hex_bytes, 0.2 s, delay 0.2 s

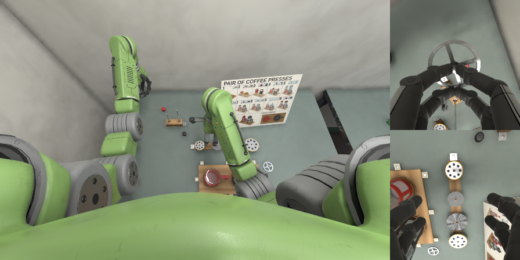R 71 650 272, 0 100 0, 1 0 100, 91, tips 18 -54 147, 18 54 147, -18 53 147, -18 -54 146. L -264 646 507, 0 100 0, 49 0 87, 1, tips 19 7 147, 18 -10 147, -18 -6 146, -18 6 146. Base. Head 0 66. Camera 854, 0 91 40, 100 -1 0

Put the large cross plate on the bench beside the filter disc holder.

7F17F97FE80080080045F8008008008008008008008008008008008007EF8007F7800800800FFF800800800800800800800800800800800800773618806800800
